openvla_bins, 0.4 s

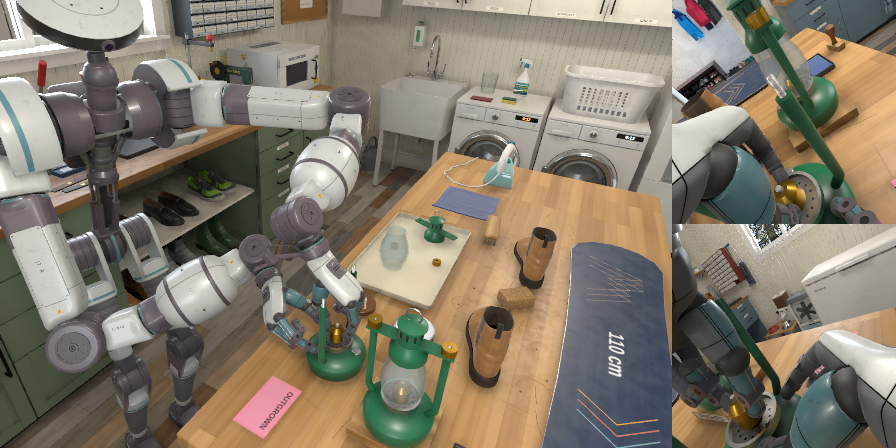R -43 250 994, 80 60 0, -35 46 -82, 32, tips 27 22 153, 25 95 155, 9 54 91. L 2 223 966, -4 86 50, -87 -27 40, 14, tips 22 -35 153, 23 -83 154, 9 -55 79. Base. Camera 772, 4 -86 -50

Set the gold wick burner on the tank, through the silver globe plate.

128 128 128 128 128 128 70 128 128 128 128 128 128 128 128 128 128 128 128 128 128 128 46 127 135 129 127 121 129 128 128 131 128 128 128
